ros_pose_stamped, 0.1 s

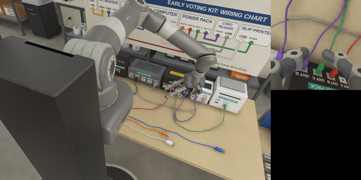R 563 -277 89, 7 11 -99, -39 92 7, 22, tips 0 -24 176, 30 120 160, 0 21 178, -30 121 160. Base. Camera -259 -245 775, 71 25 -66, 38 -92 6
pose: {position: {x: 0.5634, y: -0.2774, z: 0.0890}, orientation: {x: -0.198, y: 0.978, z: 0.046, w: 0.044}}
gripper: {position: 0.0218}
thumb: {thumb_x: 0.0000, thumb_y: -0.0238, thumb_z: 0.1759}
index: {index_x: 0.0303, index_y: 0.1204, index_z: 0.1604}
middle: {middle_x: 0.0000, middle_y: 0.0213, middle_z: 0.1776}
ring: {ring_x: -0.0303, ring_y: 0.1210, ring_z: 0.1600}
base: {forward: 0.0000, left: 0.0000, turn_left: 0.000}

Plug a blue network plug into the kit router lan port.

pose: {position: {x: 0.5363, y: -0.2304, z: 0.0889}, orientation: {x: -0.282, y: 0.957, z: 0.046, w: 0.037}}
gripper: {position: 0.0226}
thumb: {thumb_x: 0.0000, thumb_y: -0.0244, thumb_z: 0.1761}
index: {index_x: 0.0303, index_y: 0.1242, index_z: 0.1581}
middle: {middle_x: 0.0000, middle_y: 0.0208, middle_z: 0.1775}
ring: {ring_x: -0.0303, ring_y: 0.1243, ring_z: 0.1573}
base: {forward: 0.0002, left: 0.0000, turn_left: 0.000}
